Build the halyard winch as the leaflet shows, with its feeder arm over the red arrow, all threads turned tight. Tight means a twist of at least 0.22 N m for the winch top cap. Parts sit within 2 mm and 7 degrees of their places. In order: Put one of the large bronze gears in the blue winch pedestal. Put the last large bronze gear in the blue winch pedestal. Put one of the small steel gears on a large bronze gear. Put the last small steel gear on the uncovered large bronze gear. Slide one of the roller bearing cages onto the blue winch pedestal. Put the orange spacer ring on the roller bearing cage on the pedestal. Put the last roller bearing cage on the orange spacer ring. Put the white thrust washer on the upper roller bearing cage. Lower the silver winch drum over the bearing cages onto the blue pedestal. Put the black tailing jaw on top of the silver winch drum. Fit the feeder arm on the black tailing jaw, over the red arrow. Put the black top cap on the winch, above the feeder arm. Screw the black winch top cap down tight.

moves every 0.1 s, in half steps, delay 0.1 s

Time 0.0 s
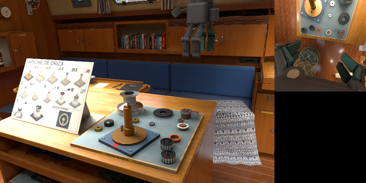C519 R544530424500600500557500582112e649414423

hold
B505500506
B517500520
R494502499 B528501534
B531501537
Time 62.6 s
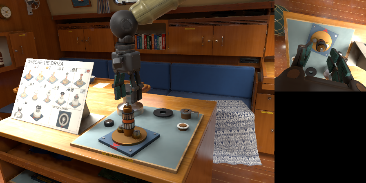C519 R488563430500600500417500556056e596457453

R587528527500494500500
R592546527499492497500e561502547
R589554528499490497500e557510547
R586558529500490500500e555512542
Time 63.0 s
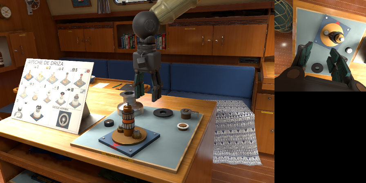C519 R507567436500600500414500551056e610454461

R586558526500492500500e554512539
R584556525500492500500e550514535
R578558524501492498500e544516532
R562558519499494497500
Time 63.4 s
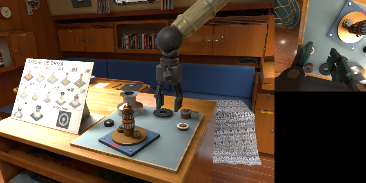C519 R528582443499600500411499545056e625458472

R546554515499496497500
R528542507500496500500
R513530505
R504520500
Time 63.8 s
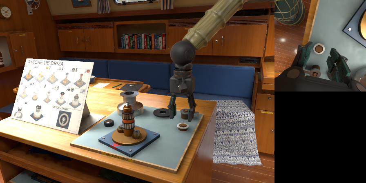C519 R537592446500600499409500542056e627461475

R503514499
R500508500
hold
hold
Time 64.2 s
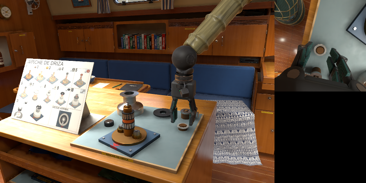C519 R537595446500600500409500542056e626462475

hold
hold
R501512498
R503524499
R500524500e491514504
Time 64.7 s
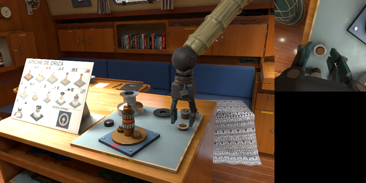C519 R537597446500600500409500542056e625462475

R500514500e495512504
R500506500
R501502498
R501500498500500500482
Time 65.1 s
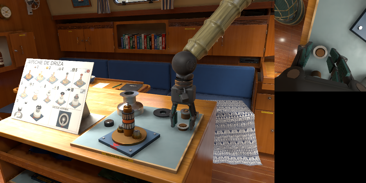C519 R537600446500600500409500542056e624464475

hold
hold
hold
hold
R498498499500500500495
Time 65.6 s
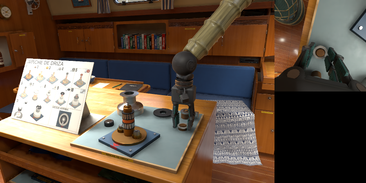C519 R537600446500600500409500542042e624464475

hold
R500500500
hold
R501496498
R501482498
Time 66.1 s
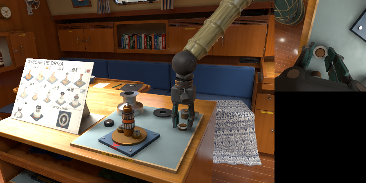C519 R537600446500600500409500542041e624464476

R498464499
R496444498
R493426496e528470494
R483412494e524470492
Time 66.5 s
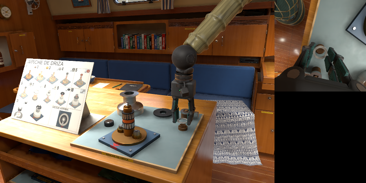C519 R537590446500600500409500542041e629459474

R471406490e514468487
R454412485e493470478
R438422480e472478472
R423440474e451486468
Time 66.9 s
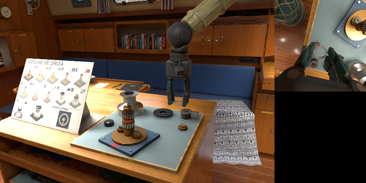C519 R529571443500600499409500542041e628453470

R413458473e437496465
R407474470e424506463
R404486469e421512462
R406490469e422514460
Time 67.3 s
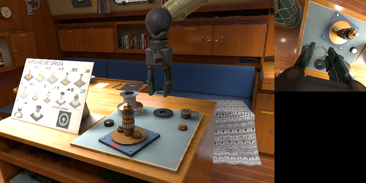C519 R512563438501600499409501542041e617452464

R410494470e427518463
R422496473e436520467
R437500479e449518472
R458506485
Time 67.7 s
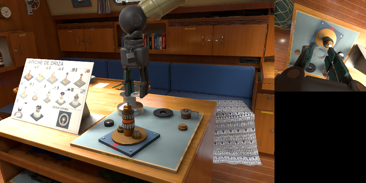C519 R493561432501600499409501542041e600456456

R475512492
R488514496
R496512498
hold
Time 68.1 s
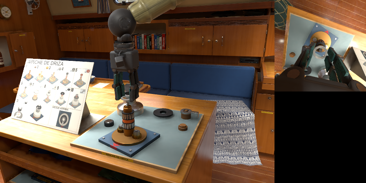C519 R486563430500600499409500542041e594459453

R500502500
hold
hold
hold
R501510498502500501500
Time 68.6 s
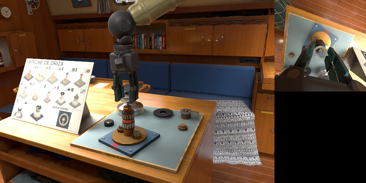C519 R486564430500600499409500542041e594460453

R500522500504500502500
R500526500
R500522500502500501500
R500518500
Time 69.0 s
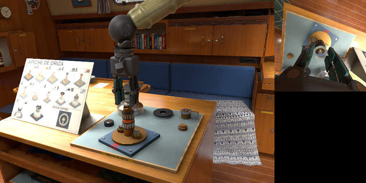C519 R486569430499600501409499542041e592461452

R501514498
R501514498
R500514500
R500514500e497512505
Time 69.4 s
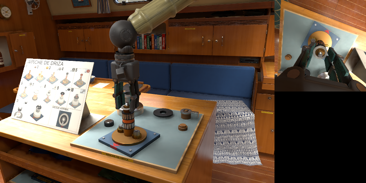C519 R486572430499600501409498542041e592461452

R501514498
hold
R500502500
hold
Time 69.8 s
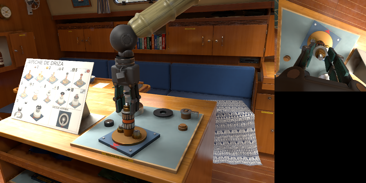C519 R486574430499600501409498542041e591463453

hold
R500500500500500500510
R501500498500500500508
hold
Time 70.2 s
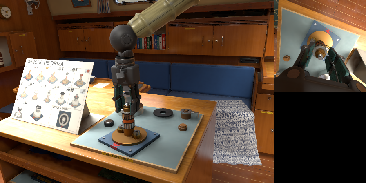C519 R486574430499600501409498542051e591463453

hold
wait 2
R498482499
R500464500
R501448503
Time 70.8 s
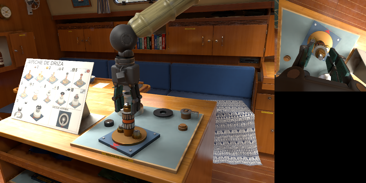C519 R486573430499600501409499542050e591463453

R500444509500498500540
R497464537500492500540e517500515
R497490568500488500540e518522531
R495506592498484499528e517534538
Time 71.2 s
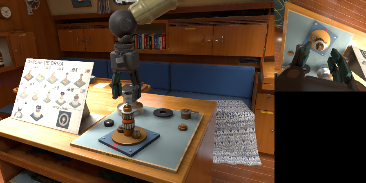C519 R485563435499600502407498538085e596461456

R495512601498478499500e514538539
R495512601500474500500e513540536
R497512602500472500500e509540531
R497514602501472498500e508544529
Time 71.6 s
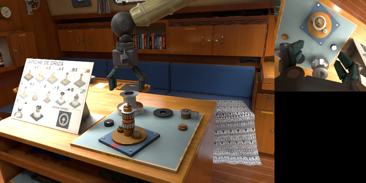C519 R485565457499600500402499521100e599470464

R497514602503472499500e504544527
R496516599502474501500
R495516592500478500500
R497524577500482500500
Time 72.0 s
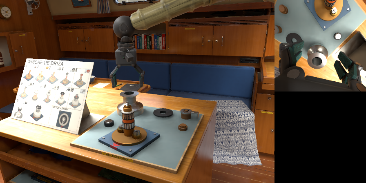C519 R484568477500600500400500503100e599477468

R497530559502486501500
R498530535502492501500
R499524515502496501500
R500516504
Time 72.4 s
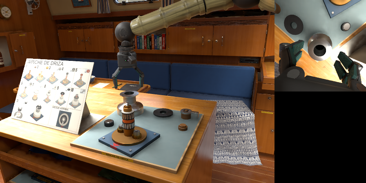C519 R484574491500600499400500492100e598485470

R500512500500498500500
hold
hold
hold
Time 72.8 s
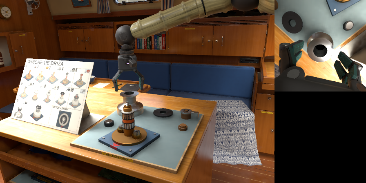C519 R484577492500600499400500490100e597487470

hold
hold
hold
R501514498
R500530496e498518504
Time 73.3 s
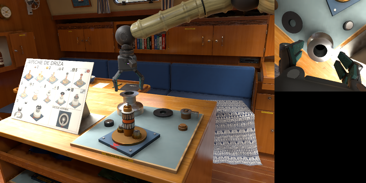C519 R484578492500600499400500490100e597487470

R500534496e497522505
R500530500
R500520500
R501514498
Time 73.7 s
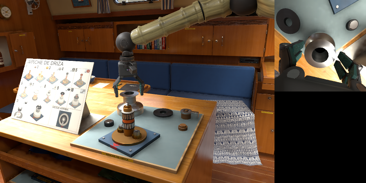C519 R484585492500600499400500490100e596491471

R499508497
hold
hold
R501498498502500501475
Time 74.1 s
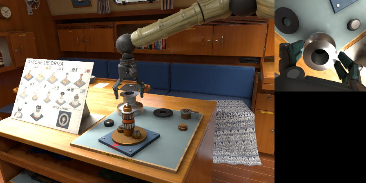C519 R484586492500600499400500490100e596492471

hold
hold
hold
R500498500
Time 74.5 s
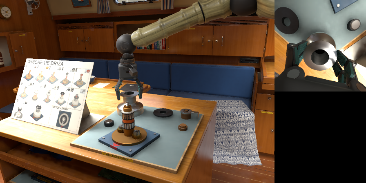C519 R484586491500600500400500490086e596491471

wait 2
R500480500
R500458500500498500500
R499428493500494500500
R501404485500488500500
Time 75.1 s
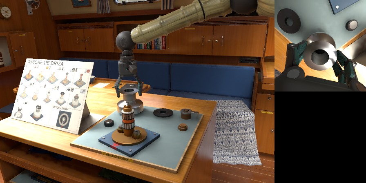C519 R484581492500600500401500489086e597489471

R500392473500484500500e516454495
R501394458500480500500e516454495
R502406440500476500500
R502418422500474500500
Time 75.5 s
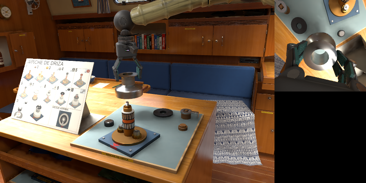C519 R484560485500600500403500476086e600479469

R504434405500472500500
R504450396500472500500
R504468392500472500500e501472485
R503478389500472500500e497478485
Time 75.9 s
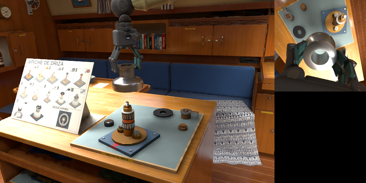C519 R485548464500600500410500456086e603468466

R505480390498474499500e493480483
R506480393498478499500e489478481
R505486403500482500500e488482480
R503490420500486500500
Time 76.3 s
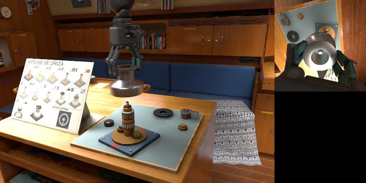C519 R485544439500600500421500439086e601463461

R501498445498492499500
R499504466498496499500
R500510482499498502500
R502510492499498502500
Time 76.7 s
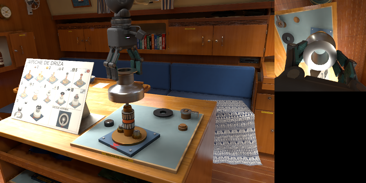C519 R485546430501600500424500436086e599462459

hold
R501498498
hold
hold
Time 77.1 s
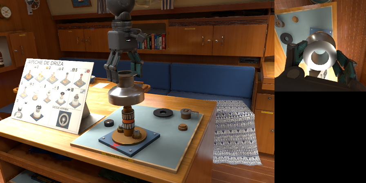C519 R486547430500600499424500435086e599462459

hold
R500494500
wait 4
R501494498
hold
R502494496
hold
hold
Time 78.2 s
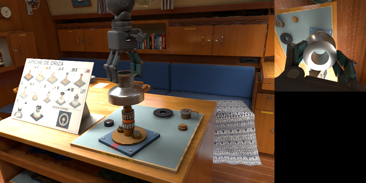C519 R486547430500600499424500435086e599462459

hold
R503512499
R506528496
R504540497
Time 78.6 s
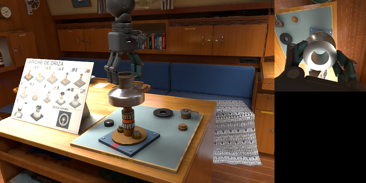C519 R486551429500600499424500435086e599463460

R503544499e490522506
R501544498e490522506
R501540498e491518504
R501528498e492514503
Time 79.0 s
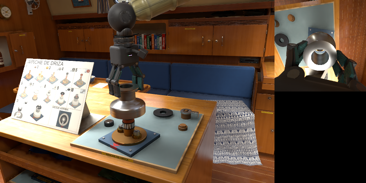C519 R486560429500600499424500435086e597467461

R503520499
R503512499
R501510498
R501514498
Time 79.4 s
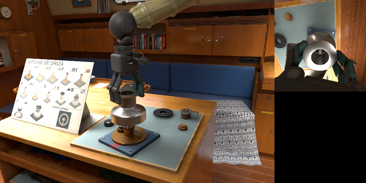C519 R486566429500600499424500435086e596470461

R501520498
R501532498
R501540498
R501542498e489524503
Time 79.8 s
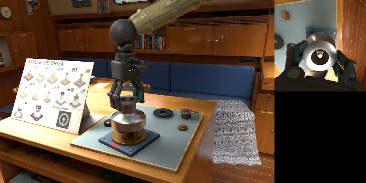C519 R486572429500600499424500435086e595471461

R501536498
R503526499
R503514499
R501504498
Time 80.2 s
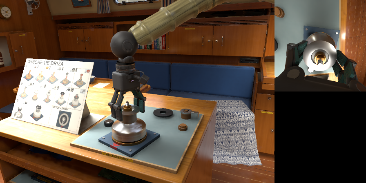C519 R486580429500600499424500435086e593476462

hold
hold
R501498498500500500510
R501498498500500500508
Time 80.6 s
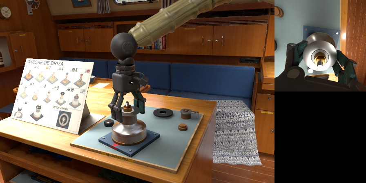C519 R486581429500600499424500435086e592476462

hold
hold
hold
hold
hold
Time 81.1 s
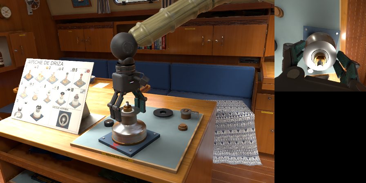C519 R486580429500600499424500435094e592476462

R500482500
R500460500
R500432500e514470498
R502418501502500501507e519466498
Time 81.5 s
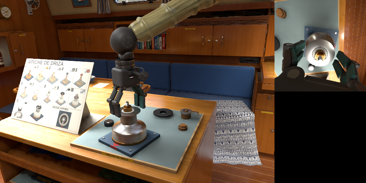C519 R486572429500600499424500435094e594472461

R508422511e526466502
R519442523501498498500e530478511
R533478549499496497500
R548516572498494499500
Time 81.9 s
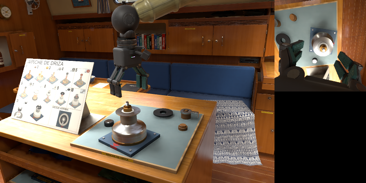C519 R489560433500600500425500434101e599467462

R556538583500494500500
R558544584500492500500e558526550
R555546582500492500500e558532550
R555546582500492500500e556530544
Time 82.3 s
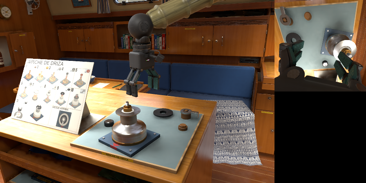C519 R502568451500600499428500430101e611471472

R556548583501492498500e556530540
R556552580501492498500e552534538
R551556576500492500500
R546560568502492501500
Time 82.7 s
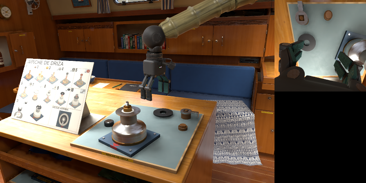C519 R514579469500600499433500426101e624478482

R538562553
R526560536501496498500
R514548521e506526510
R505532507e501522507
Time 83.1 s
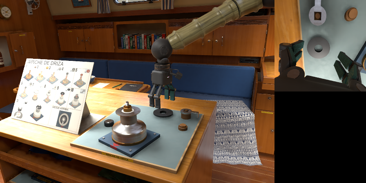C519 R521593480501600500436500423101e630484486

R501522503e496514503
R500514500
hold
hold
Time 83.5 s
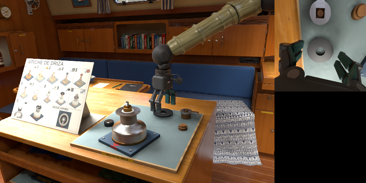C519 R522598481501600500436500423101e630488487

hold
hold
R498500499
hold
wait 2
